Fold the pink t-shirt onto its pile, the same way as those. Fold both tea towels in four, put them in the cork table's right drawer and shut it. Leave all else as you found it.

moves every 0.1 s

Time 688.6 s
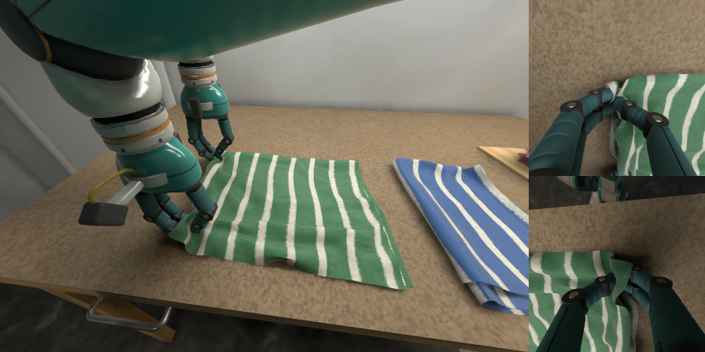C541 R473558289505600499401505513000t500494646i512508647m488510647e536482258 L472556335500600502599500487000t500503645i512490648m488491648e412458317 E531540

R503485499501500504500 L502488500
R503485499501500504500 L501488500501500501500
R504485499500500504500 L502488500501500503500
R504486499500500504500 L503487500501500503500
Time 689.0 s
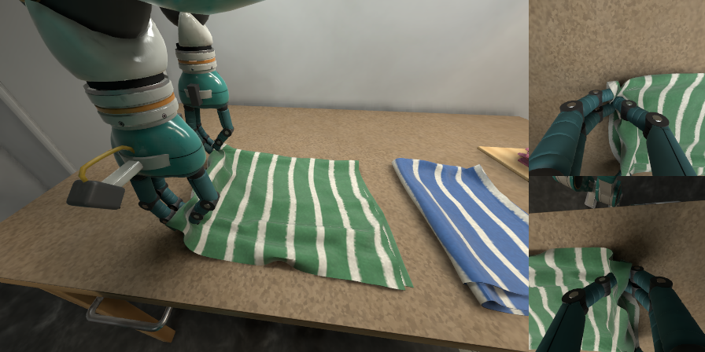C541 R475551288499600500401499513000t500494646i512508647m488510647e542479259 L473550336498600503599502487000t500503645i512490648m488491648e412455316 E531540

R505486499500500504500 L505487500502500504500
R506486498500500504500 L506487499502500504500
R507486498501500505500 L508487499501500504500
R507488499501500504500 L507488499501500504500
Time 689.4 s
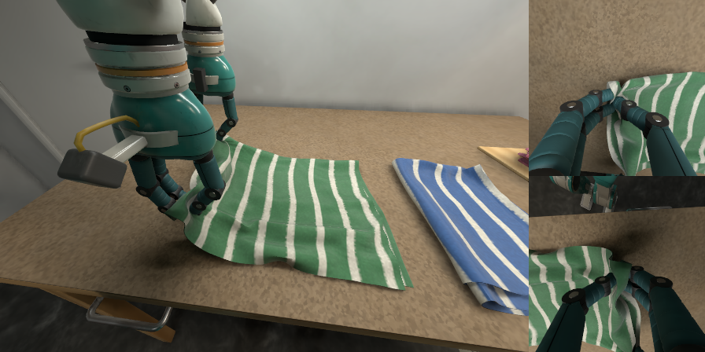C541 R477545288492600501401492513000t500494646i512508647m488510647e550477259 L475544335493600505599508487000t500503645i512490648m488491648e415453317 E531540

R504493499500500502500 L505493499
hold
L499500500
R500500501
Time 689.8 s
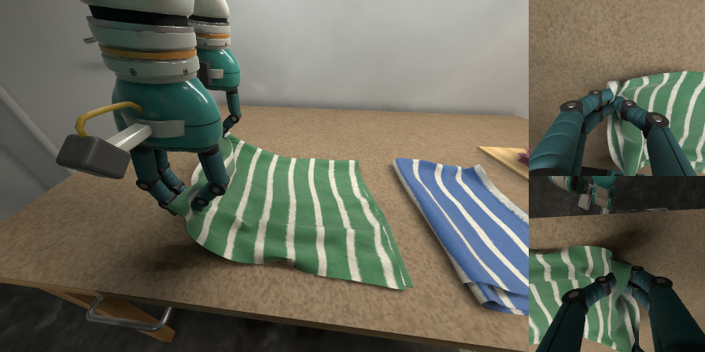C541 R478543287490600501401490513000t500494646i512508647m488510647e552477258 L477543335490599506599510487000t500503645i512490648m488491648e417452317 E531540

hold
R500500500
L501500500
R504497499500500502500 L505495499501500501500
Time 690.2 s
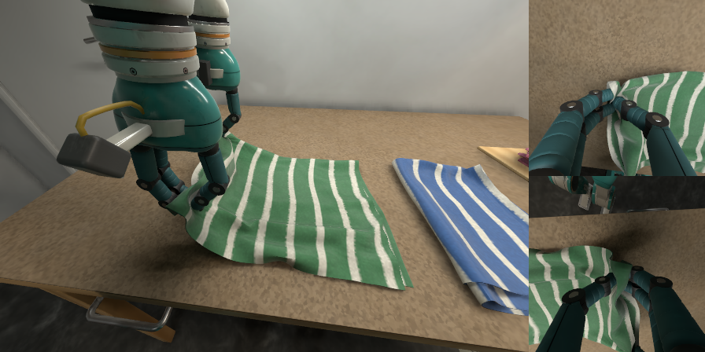C541 R478543287490600501401490513000t500494646i512508647m488510647e552477258 L477542335490599506599510487000t500503645i512490648m488491648e417452317 E531540

R509494499500500503500 L511489498502500503500
R513493498501500504500 L516486498503499504500
R513493498501500504500 L517486498502499504500
R513493498500500504500 L517487497502500504500
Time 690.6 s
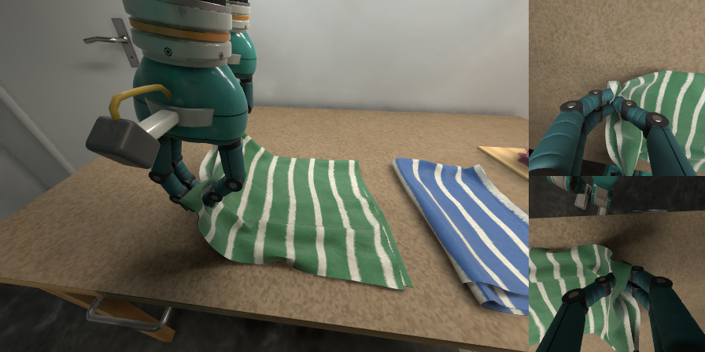C541 R483540287484599502402484513000t500494645i512508647m488510647e560477257 L483536334485598509598516488000t500503645i512490648m488491648e423450319 E531540

R513494498500500504500 L516489498502500503500
R513495498500500504500 L517491498502500503500
R514495498500500504500e520498493 L518492497503500504500
R514496498500500505500 L519493497503500504500
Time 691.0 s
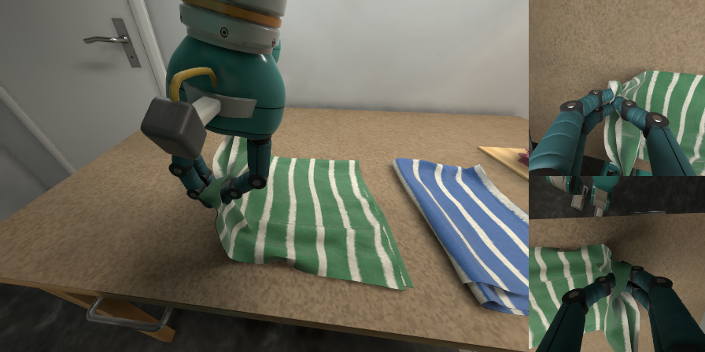C541 R489537286478598503403478513000t500494645i512508647m488510647e569477254 L491532333479597513597522489000t500503645i512490648m488491648e432449320 E531540

R515496498501500505500 L519493497503500505500
R515496498501500505500 L519495497503500505500e528496500
R515496498500500505500 L519494497503500504500e528495499
R516497498500500505500 L520495497503500504500
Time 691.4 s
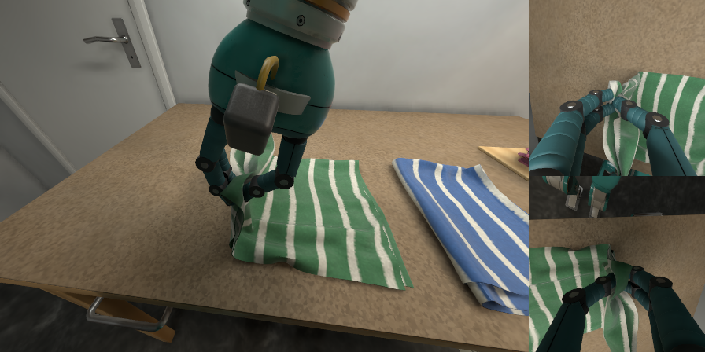C541 R496535285470595504405470512000t500495645i512508647m488510647e578478250 L499529332473595518595529490000t500503645i512490647m488491648e444447320 E531540

R516498498501500505500 L520496497503500505500
R516498497501500505500 L520497497503500505500
R516499497500500505500 L520498497504500504500
R516500498500500504500 L520500497504500504500
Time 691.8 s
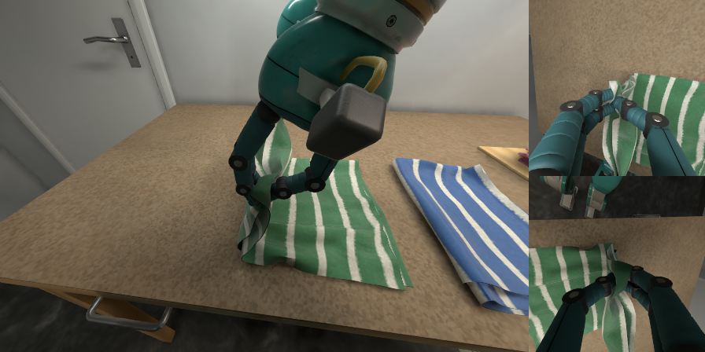C541 R502535284464593505408464512000t500495645i512508647m488509647e587480244 L507528331467592522593536492000t500503645i512490647m488491648e457447319 E531540

R516501498500500504500 L520502497503500504500
R517502497501500504500 L520503497502500504500
R517503497501500504500 L520504497503500503500
R517504498500500504500 L520505497503500503500
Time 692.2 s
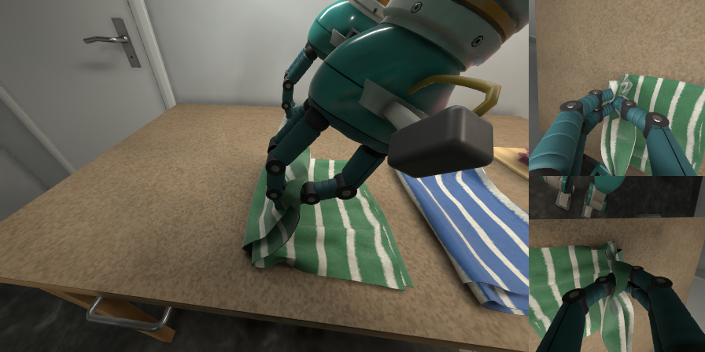C541 R510536283458590506410457512000t500495645i512508647m488509647e595483237 L517530330461588526591542494000t500503645i512490647m488491648e469450315 E531540

R516505498500500504500 L520506497503500504500
R516506498500500503500 L519508497503501504500
R516506497501500503500 L518508497503501503500
R514506498501500504500 L518508498503500503500
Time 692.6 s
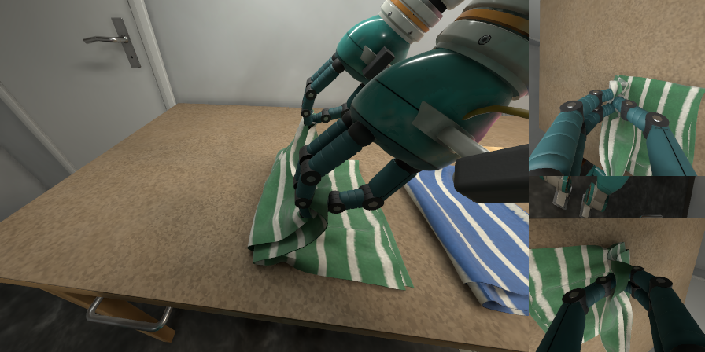C541 R517538282453588507413452511000t500495645i512508647m488509647e600485230 L525533329456585530588547495000t500503645i512490647m488491648e480454311 E531540

R514507498500500503500 L517509498
R514509498500500503500 L516511497502500502500
R513510498 L516512498502500502500
R513511498500500502500 L516514498502500502500
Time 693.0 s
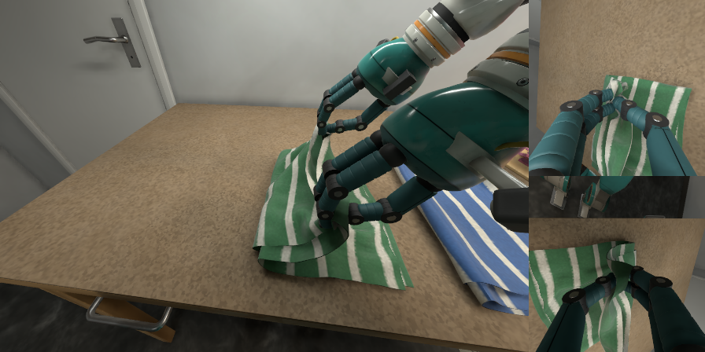C541 R522542281449586507415449511000t500495645i512508647m488509647e604489224 L532538328453582532586550497000t500503645i512490647m488491648e490460305 E531540

R512512498500500503500 L515515498502501502500
R512512497500500503500 L514515498502501503500
R512512498501500502500 L513515498503500502500
R511512498501500502500 L512516498502500501500
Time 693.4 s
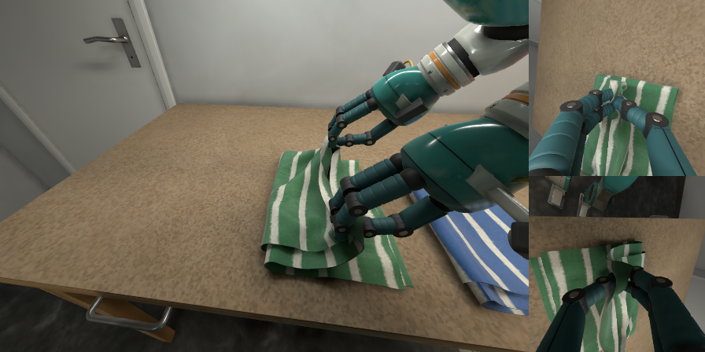C541 R527547280446584507417445511000t500495645i512508647m488509647e606492219 L538545327450579535584554498000t500503645i512490647m488491648e498468297 E531540

R511512498 L512516499501500501500
R511511498500500501500 L512517499500500501500
R510511498 L510518499500500501500
R506508499500500501500 L506512499
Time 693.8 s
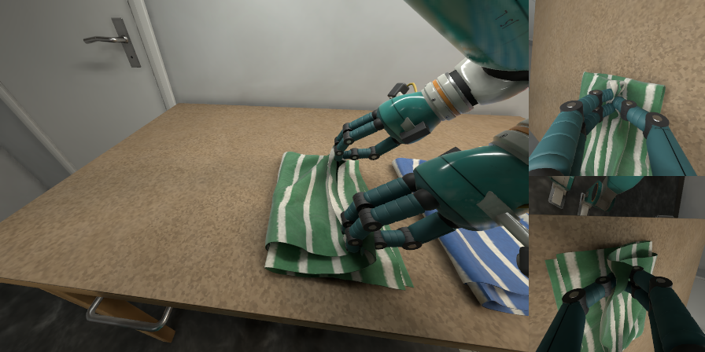C541 R532552279444583507418444511000t500495645i512508647m488509647e607495215 L543552327449579535583555498000t500503645i512490647m488491648e506479286 E531540

R502503499
hold
hold
hold
hold
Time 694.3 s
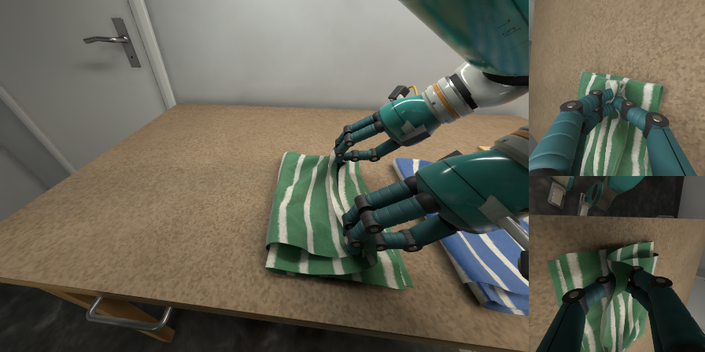C541 R532552279444582507418443511000t500495645i512508647m488509647e608495214 L543552327449579535583555498000t500503645i512490647m488491648e506480284 E531540

E487502
E463506
E440510
E434511
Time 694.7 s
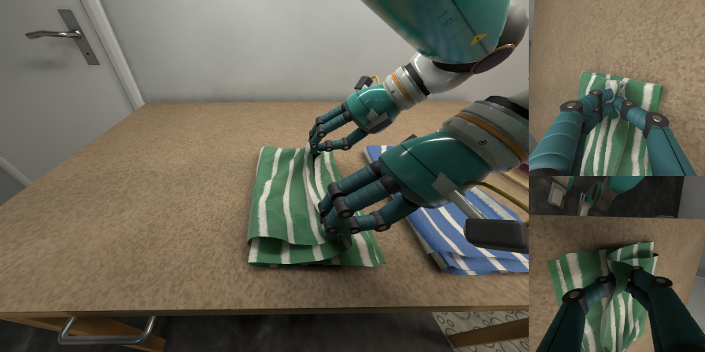C542 R523552284443582498418443497000t500495645i512508647m488509647e608495232 L526551333444579526583555512000t500503645i512490647m488491648e497480284 E522542

L500500500500500501500 E450509
hold
hold
hold
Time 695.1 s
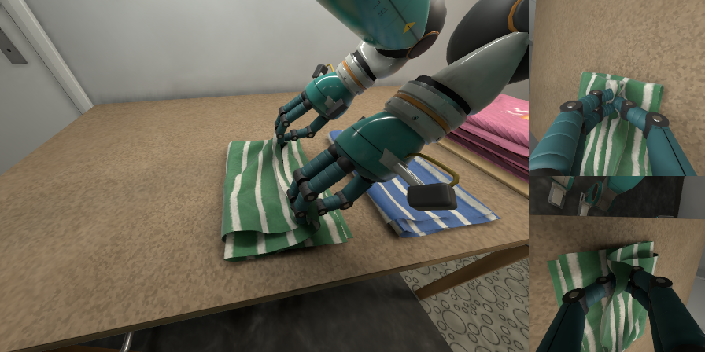C543 R516551286444582491419443486000t500495645i512508647m488509647e607494247 L512551335440578518580556523000t500503645i512490647m488491648e491480283 E514543

hold
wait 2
R501501501500500499500t500516491 L502501500500500499500
R503501501500500498500t500510494i500491495m500490495e500494502 L503501500500500498500t500490494i500510495m500511495
R503501501500500498500t500495498i500503498m500502498 L504501500500501497500t500506499i500498498m500498498
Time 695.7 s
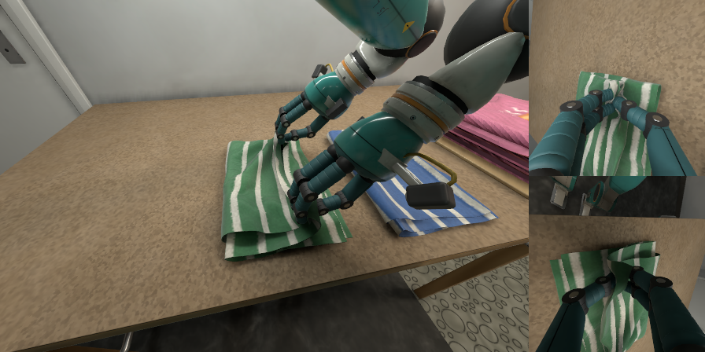C543 R517552287446583491418445486000t500495645i512508647m488509647e607493247 L513551335442579518581554523000t500503645i512490647m488491647e491480282 E514543

R503501501501500498500t500483501i500514500m500512500 L504501500t500519500i500488499m500487499
R503501500500500498500t500480501i500516500m500515500 L503502500500500498500t500522501i500486500m500484500
R503500500500500498500t500483502i500514501m500514501 L504502500500500498500t500518501i500487501
R503501501501500498500t500492500i500507500m500507500 L503501501501500498500t500508500i500493500m500493500
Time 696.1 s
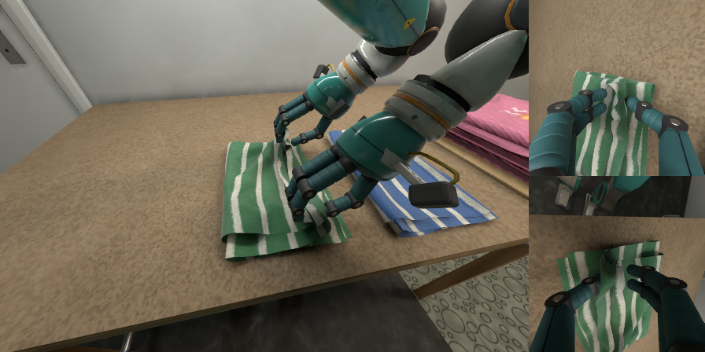C543 R518552287448585491416448486030t500475646i512523646m488523646e607492248 L515552335444581519583552522030t500525646i512477647m488477647e490480283 E514543

R503502501501500497500t500498500 L503502500500501498500i500498500m500498500
R503501500 L503500501500501497500
R502501500500500498500 L504501501
R503501501500500498500 L504501500500500498500
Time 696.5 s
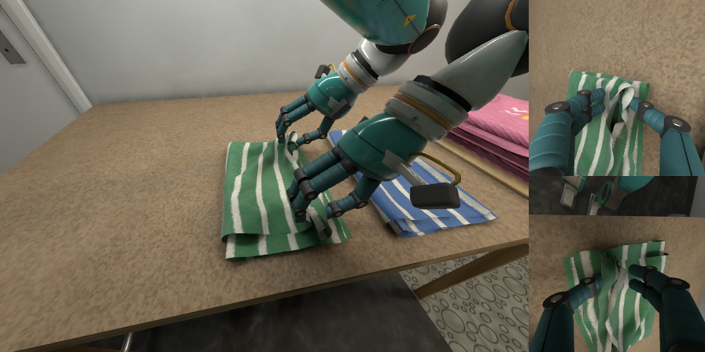C543 R519553287451587492414451485032t500475645i512524646m488524646e607491248 L516553336447583519585549522032t500525645i512476647m488476647e490479284 E514543

R503501501500500498500 L503502499500500498500
L502500501
hold
hold
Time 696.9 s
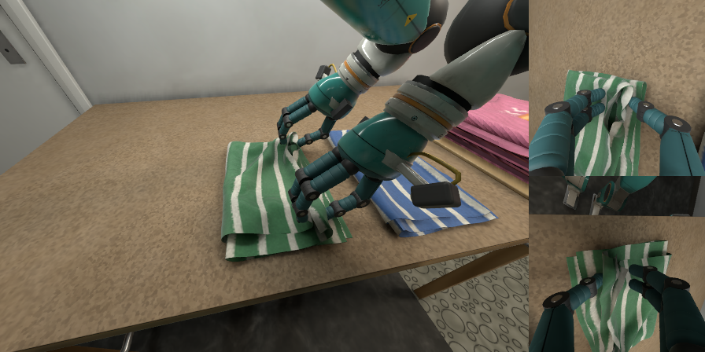C543 R520553287452588492414452486032t500475645i512524646m488524646e607491248 L517553336449584520585547522032t500525645i512476647m488476647e490479283 E514543

hold
R503500500501500496500 L503501500501501496500
R507501501502500492500 L506501501502502492500
R509501502502500491500 L506500501502502491500
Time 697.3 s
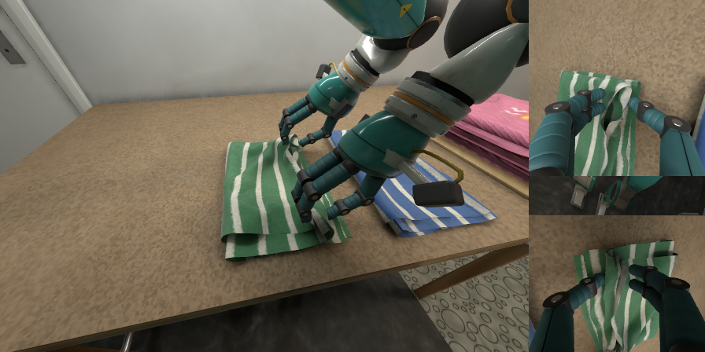C543 R522553287459591493410459485032t500475645i512524646m488524646e607489249 L519553336455587522589540521032t500525645i512476647m488476647e486476287 E514543

R509502501501500491500 L506502500501501491500
R509501501502500491500 L507501501501501491500
R509501501502500490500 L507500501501502491500
R508500501501500490500 L507500501501502491500
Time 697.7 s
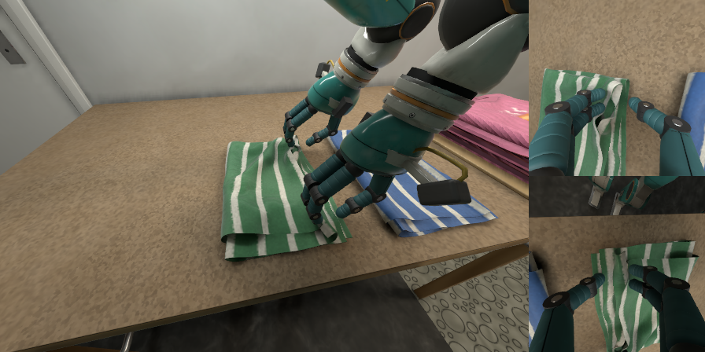C543 R526554288473596496405472484032t500475645i512524646m488524646e605486252 L522554336468591525594528520032t500525645i512476647m488476647e479472292 E514543

R508500501501500491500 L506500501501502491500
R509500501502500491500 L506500501501501491500
R509500501502500492500 L507500501501501491500
R508499501501500492500 L507500501501501491500
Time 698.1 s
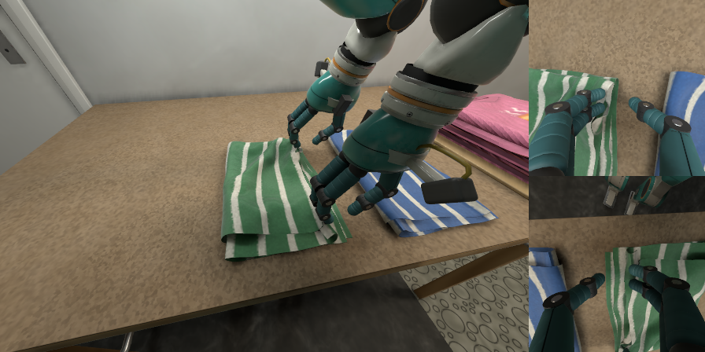C543 R531554289485599498403485483032t500475645i512524646m488524646e604483254 L525554337481594527597514518032t500525645i512476647m488476647e473469296 E514543

R508500501501500491500 L506500501502501491500
R508500502502500491500 L506500501502502492500
R509499501501500492500 L506500501501502492500
R510499501501500492500 L506500501501501492500
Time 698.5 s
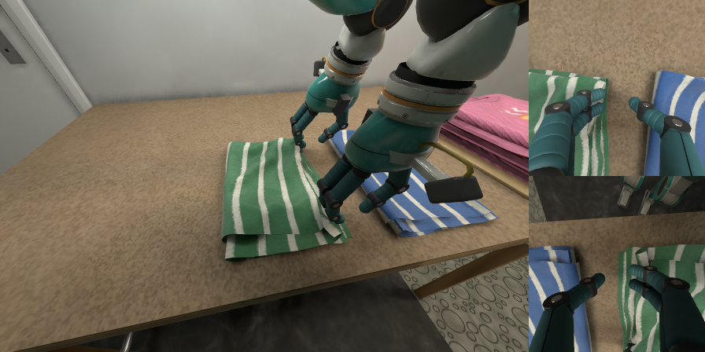C543 R534554289497600500401497483032t500475645i512524646m488524646e601480257 L528554337492595529599503517032t500525645i512476647m488476647e468468298 E514543

R509499501501500493500 L506499500501501493500
R508499501501500494500 L506498501501501494500
R509499501501500494500 L506498501501501494500
R509498501501500494500 L506499501501501494500
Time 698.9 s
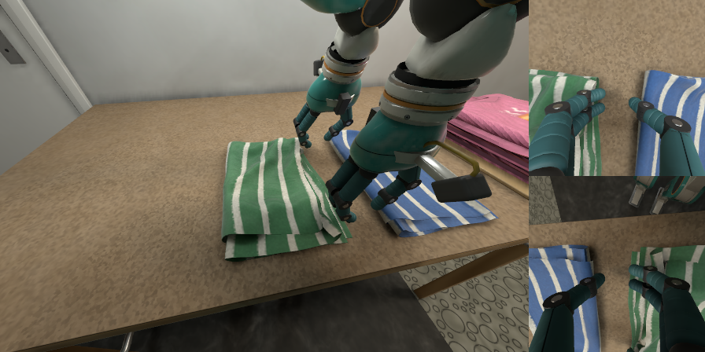C543 R539553290508600502402508483032t500475645i512524646m488524646e600478258 L531553337503595531599492515032t500525645i512476647m488476647e464468299 E514543

R508498501501500495500 L506498501501501495500
R505499501501500497500
L501500500500500499500
hold
hold
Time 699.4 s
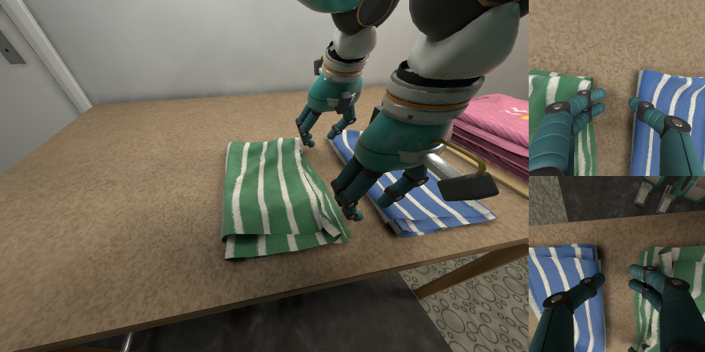C543 R541553290512599503402512483032t500475645i512524646m488524646e600477258 L533553338507595532598488514032t500525645i512476647m488476647e463468300 E514543

R497492496504500501500
R494484493509500501500
R491483493512500502500
R490488493512499502500
